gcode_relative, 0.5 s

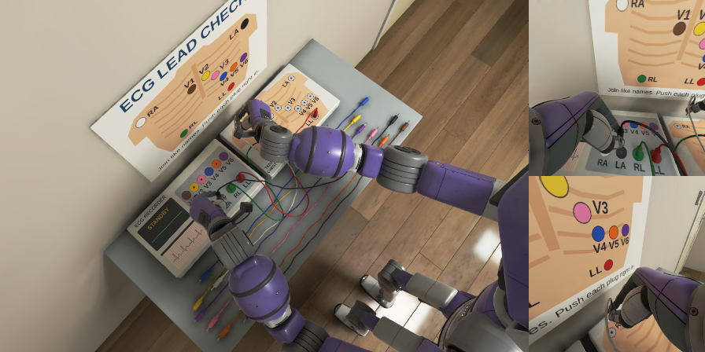R 749 -41 125, 50 25 -83, 48 -88 2, 0, tips 15 37 124, 16 57 125, 7 45 62, -10 43 55. L 646 161 139, 21 -51 -84, -93 -37 -1, 1, tips 13 -35 124, 16 -57 126, 7 -45 63, -10 -43 56. Base. Camera 401 243 1054, 20 -21 -96, -75 -66 -1

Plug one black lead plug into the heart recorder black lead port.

T1 G91 G1 X4.2 Y5.4 Z-38.2 A1.4 B-0.5 C-0.7 S0.0
T1 M100 (thumb) -0.9 -11.8 6.5
T1 M100 (index) -2.4 11.6 6.7
T2 G91 G1 X5.7 Y-4.5 Z-38.0 A-1.5 B-0.3 C0.4 S0.0
